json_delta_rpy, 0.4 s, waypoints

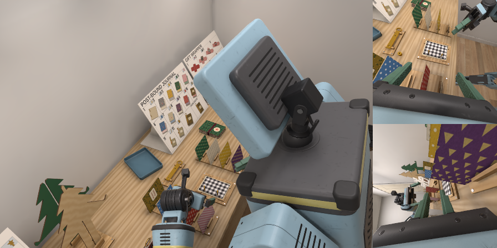R 294 -250 78, 64 74 -19, 6 -30 -95, 26. L 367 -15 131, 0 -70 -71, -100 0 1, 110. Base. Camera 21 598 1056, 40 -66 -64, -89 -46 -7

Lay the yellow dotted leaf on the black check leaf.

{"right": {"position": {"x": -7.0, "y": -43.2, "z": 39.3}, "rotation": {"roll": -15.4, "pitch": -9.8, "yaw": 22.4}}, "left": {"position": {"x": -0.1, "y": 0.0, "z": -0.8}, "rotation": {"roll": 0.0, "pitch": 0.1, "yaw": 0.0}}, "base": {"forward": 0.1, "left": -0.1, "turn_left": 0.0}}
